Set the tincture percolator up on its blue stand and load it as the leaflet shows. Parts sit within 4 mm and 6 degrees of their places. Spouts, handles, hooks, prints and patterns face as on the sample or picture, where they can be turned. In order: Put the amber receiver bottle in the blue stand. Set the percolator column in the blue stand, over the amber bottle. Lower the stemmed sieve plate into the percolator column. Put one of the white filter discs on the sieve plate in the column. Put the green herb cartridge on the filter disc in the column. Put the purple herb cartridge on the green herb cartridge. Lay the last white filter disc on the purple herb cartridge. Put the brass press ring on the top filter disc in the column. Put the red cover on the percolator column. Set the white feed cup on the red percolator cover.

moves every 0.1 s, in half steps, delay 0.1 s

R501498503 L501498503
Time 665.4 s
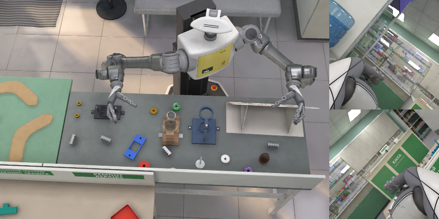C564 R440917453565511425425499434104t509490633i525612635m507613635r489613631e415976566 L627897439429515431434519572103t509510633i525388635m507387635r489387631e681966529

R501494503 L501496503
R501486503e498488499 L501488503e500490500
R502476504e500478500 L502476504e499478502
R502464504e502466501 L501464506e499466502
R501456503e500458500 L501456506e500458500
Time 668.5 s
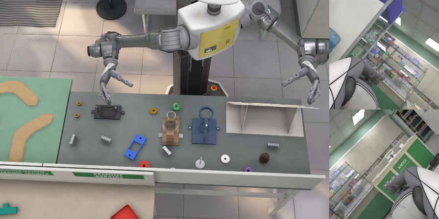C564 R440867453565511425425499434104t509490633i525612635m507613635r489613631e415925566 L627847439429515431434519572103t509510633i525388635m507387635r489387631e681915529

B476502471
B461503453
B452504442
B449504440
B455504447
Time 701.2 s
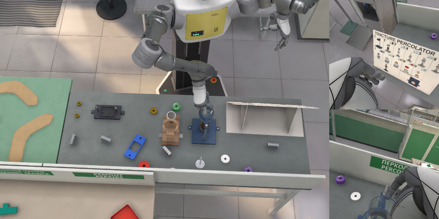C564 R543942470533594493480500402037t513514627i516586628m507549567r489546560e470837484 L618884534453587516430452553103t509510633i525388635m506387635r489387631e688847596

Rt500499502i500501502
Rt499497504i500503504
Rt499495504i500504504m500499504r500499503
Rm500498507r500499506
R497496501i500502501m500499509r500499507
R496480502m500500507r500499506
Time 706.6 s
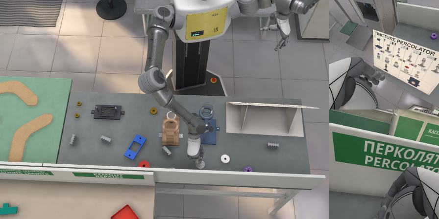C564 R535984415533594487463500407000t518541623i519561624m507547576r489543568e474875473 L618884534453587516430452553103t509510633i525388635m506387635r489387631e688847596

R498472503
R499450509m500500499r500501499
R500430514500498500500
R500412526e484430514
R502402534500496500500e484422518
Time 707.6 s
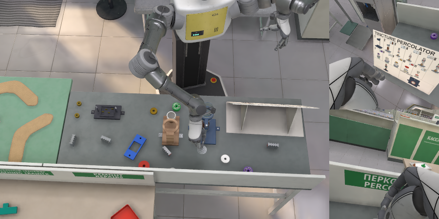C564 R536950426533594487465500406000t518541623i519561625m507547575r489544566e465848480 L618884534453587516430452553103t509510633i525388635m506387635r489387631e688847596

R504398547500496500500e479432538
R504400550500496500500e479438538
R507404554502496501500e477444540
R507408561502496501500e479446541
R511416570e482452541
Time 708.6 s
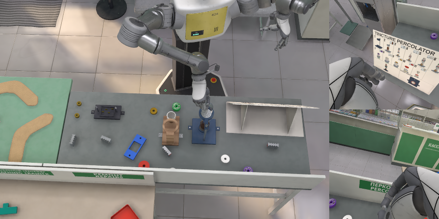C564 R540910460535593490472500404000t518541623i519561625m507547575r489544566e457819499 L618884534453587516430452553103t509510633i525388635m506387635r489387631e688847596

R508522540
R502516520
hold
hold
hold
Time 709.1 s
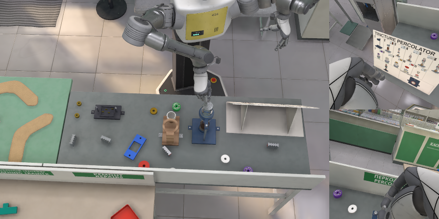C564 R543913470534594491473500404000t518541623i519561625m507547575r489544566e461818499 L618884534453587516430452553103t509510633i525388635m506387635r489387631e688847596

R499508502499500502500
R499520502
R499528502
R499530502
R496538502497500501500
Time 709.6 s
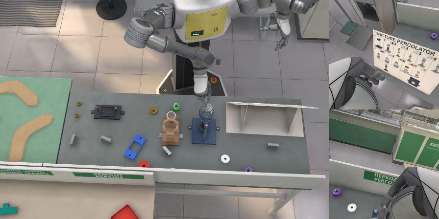C564 R543917470533594491473500404000t518541623i519561625m507547575r489544566e463819497 L618884534453587516430452553103t509510633i525388635m506387635r489387631e688847596

R495550504
R498556503e529532469
R499558502e529534469
R499552502e525534471
R496544502e519532477
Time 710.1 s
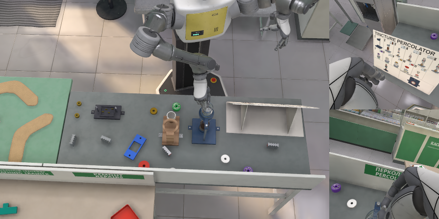C564 R543930470533594490473499404000t518541623i519561625m507547575r489544566e470827490 L618884534453587516430452553103t509510633i525388635m506387635r489387631e688847596

R496532502e513526482
R496524502i500497499e508520486
R498512503t500501500i500499500e508512491
Rt500499500i500501500e505504496
hold
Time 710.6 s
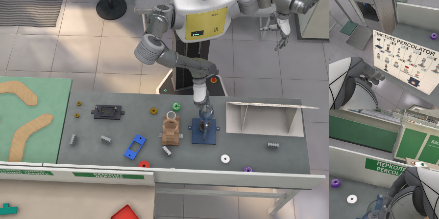C564 R543938470533594490473499404000t518541623i519562625m507547575r489544566e473832486 L618884534453587516430452553103t509510633i525388635m506387635r489387631e688847596

R497498501500498500500t500499499i500501499
Rt500499500
Rt500496500i500503500m500500501r500500501
Rt499494500i499505500m500500502r500499503
Rt499496499i499503499m500500502r500499503
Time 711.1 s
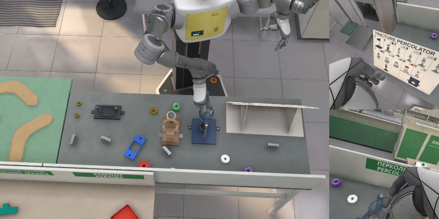C564 R543938470533594490474499403001t518538623i519564624m507547575r489544567e473832486 L618884534453587516430452553103t509510633i525388635m506387635r489387631e688847596

Rm500500503r500499503
Rr500500502
R496496502m500500502
R496482502m500500502
R496466500t500498500i500502500
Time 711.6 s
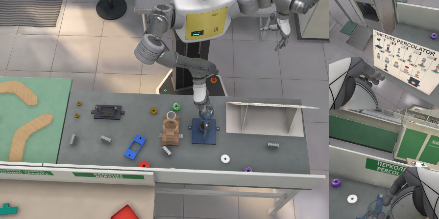C564 R543938470533594490474499403006t517534622i518567624m507547579r489543571e473832486 L618884534453587516430452553103t509510633i525388635m506387635r489387631e688847596

R490460494501504498500t499495500i499505500
R482464484501510498500t499492500i499508500
R464472463500518500500t499490500i499510500
R449482445500522500500t498489500i499511500
R438500429500526500500t498489503i499511503e462508505
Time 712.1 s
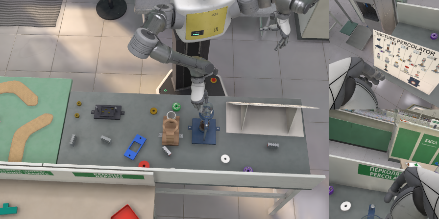C564 R538930464532594487466499406021t515525622i517577624m507547580r489543571e466827490 L618884534453587516430452553103t509510633i525388635m506387635r489387631e688847596

R433518426500528500500t498490504i499509505e474520496
R437540428498530499500
R442560434498532499500
R450572441500532500500t499498501
R453578443500532500500t500499500
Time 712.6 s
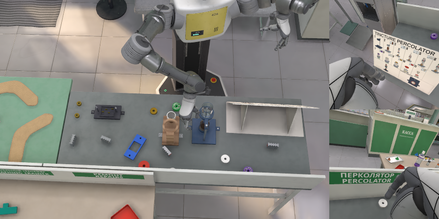C564 R523939445529594480442500418038t513514626i516588629m507547580r489543571e459834488 L618884534453587516430452553103t509510633i525388635m506387635r489387631e688847596

R454582445498532499500t500500501
R455582447497532501500e524566465
R457582448500532500500e527570467
R458582446500532500500e525570471
R457584448498532499500
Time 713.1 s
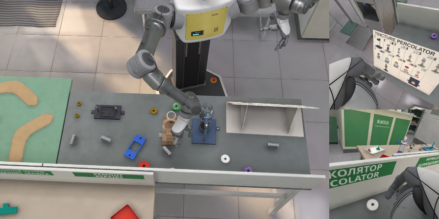C564 R511961429522594473422501438038t513513628i516588629m507547580r489543571e464850479 L618884534453587516430453553103t509510633i525388635m506387635r489387631e688847596

R457582448498532499500
R457584448500532500500
R460582447500532500500
R462582448498532499500
R466578453498532499500
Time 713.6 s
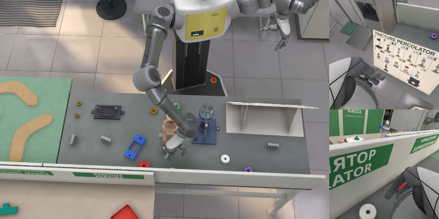C564 R501983414513594468407501463038t513513628i516588629m507547580r489543571e469871474 L618884534453587516430453553103t509510633i525388635m506387635r489387631e688847596

R474564465498526499500
R484546476497518501500
R493522489
R497506498
hold
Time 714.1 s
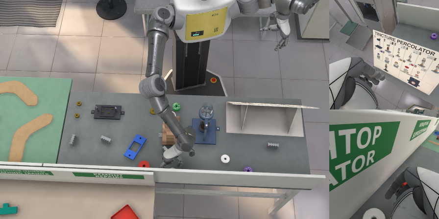C564 R496995407508594466402500479038t513513628i516588629m507547580r489543571e474888473 L618884534453587516430452553103t509510633i525388635m506387635r489387631e688847596

hold
R501510498
R503524492
R502534489
R500534488500500500500
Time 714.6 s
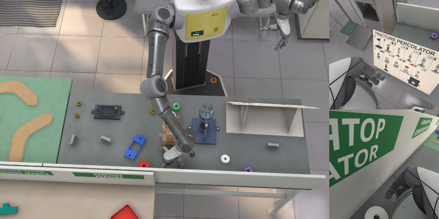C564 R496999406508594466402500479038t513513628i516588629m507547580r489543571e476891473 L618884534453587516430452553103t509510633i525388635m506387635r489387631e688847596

R501528491
R500520493t500502498i500498498
R498510499t501505495i500495495
R499504502i500495495
Ri501495497
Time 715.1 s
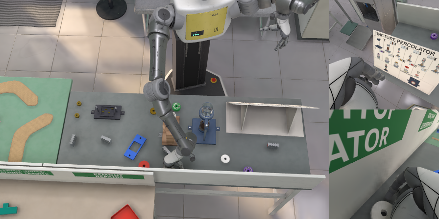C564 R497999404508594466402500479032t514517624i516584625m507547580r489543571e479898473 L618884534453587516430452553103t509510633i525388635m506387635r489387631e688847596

Rt501502499i501495500
Ri500495500
Rt500502500i500495500
Rt501503500i501495500
R499498502500498500500t501504500i501495500
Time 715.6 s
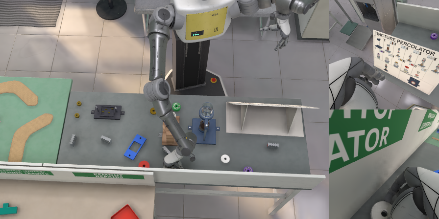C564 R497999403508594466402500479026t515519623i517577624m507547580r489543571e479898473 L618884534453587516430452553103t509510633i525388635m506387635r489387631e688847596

Rt500501500i500498499
Rt500504499i500495498m500500498r500500498
Rt500506499i501494497m500500496r500500497
Rt500507499i501493498r500500497
R498496503t500508498i501492497m500500496r500500497
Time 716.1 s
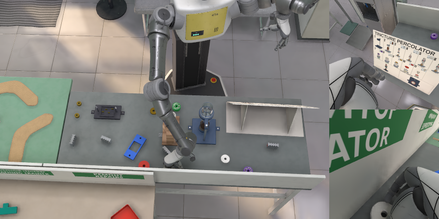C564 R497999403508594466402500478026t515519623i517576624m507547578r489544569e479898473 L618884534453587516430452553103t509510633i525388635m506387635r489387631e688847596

R498486503t500509498i501491497m500500497r500500497
R501472506t501507499i501494499m500500497r500500497
R508454517501496498500t501506499m500500497r500501497
R517438529500492500500t501504499i501495499m500500497
R526420542500488500500m500501498r500501499
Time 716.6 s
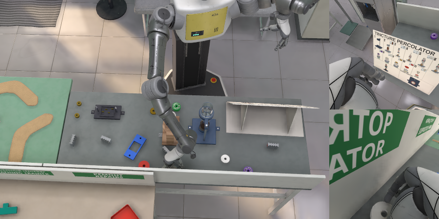C564 R498998405509594466403501476026t515520622i517576624m507547573r489544564e477893473 L618884534453587516430452553103t509510633i525388635m506387635r489387631e688847596

R535412550500486500500t501505499i501494498r500501499e490412501
R536408555502484501500t501506499i501493497m500501499
R538410556502484501500t501507499i501492497m500501498r500501498
R538410556503482499500t501508499r500501498
R538412556501480498500t501509499i501491497m500500498
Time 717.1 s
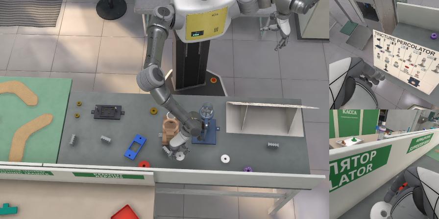C564 R507976418513593467407500463027t515519622i517576624m507548570r489546562e473870473 L618884534453587516430452553103t509510633i525388635m506387635r489387631e688847596

R537410558500478500500
R537410558502478501500t501509498m500500499
R538410556502476501500t501509498r500500499
R538412556500476500500
R539414559500474500500e493430526
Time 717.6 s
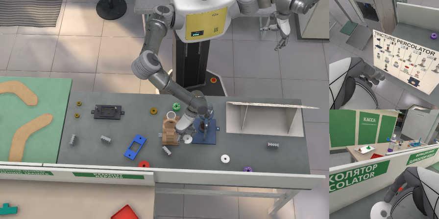C564 R517953433520593470416500445027t515519622i517576624m507548568r489546560e469851478 L618884534453587516430452553103t509510633i525388635m506387635r489387631e688847596

R539416562503472499500e494432529
R544420565503470499500
R548428570500470500500
R552442575500468500500
R556458580500468500500
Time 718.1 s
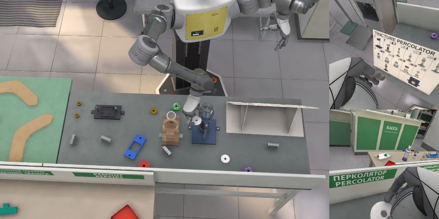C564 R529933450526593476433500426027t515519622i517576624m507548568r489546560e467834486 L618884534453587516430452553103t509510633i525388635m506387635r489387631e688847596

R558480578500468500500
R553498573501470498500
R540512553501476498500t501508499i501492498e533500497
R522520533503482499500t501507499i501493498
R508514517t501504500i501496499m500500501r500500501
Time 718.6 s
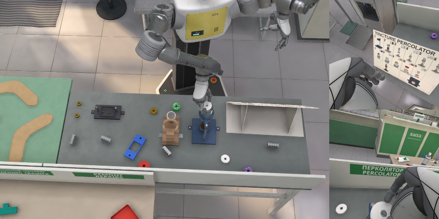C564 R542931467531593483453500412027t515519622i517576624m507548568r489546560e474829488 L619884534453587516430452553103t509510633i525388635m506387635r489387631e688847596

R500506507m500500502r500499502
Rm500499503r500499503
Rt501504499
hold
R499508502
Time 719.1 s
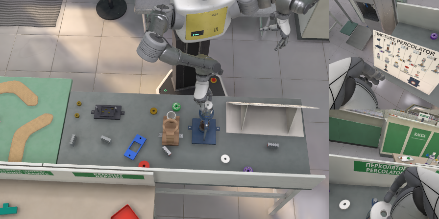C564 R543933469532594485455501410026t515520623i518576624m507547571r489545563e476830487 L618884534453587516430452553103t509510633i525388635m506387635r489387631e688847596

R499516502
R499522502
R497520501t501503500m500500501r500500501
R496512502t500501500i500499500
R498504503498498499500t500499500i500501500m500500499r500500499
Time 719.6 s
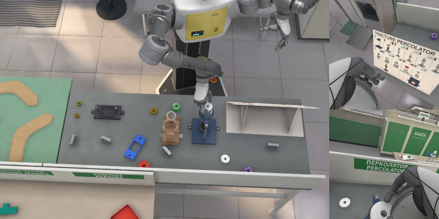C564 R543937469532594485455501411026t515519622i518576624m507547572r489545564e478833485 L618884534453587516430452553103t509510633i525388635m506387635r489387631e688847596

R498498503m500500499r500500499
Rt500498500i500502500m500500501r500500501
Rt499496503i499507500m500500505r500499504
Rt499498502i499506500m500500506r500499506
Rt500500501m500500506r500499505
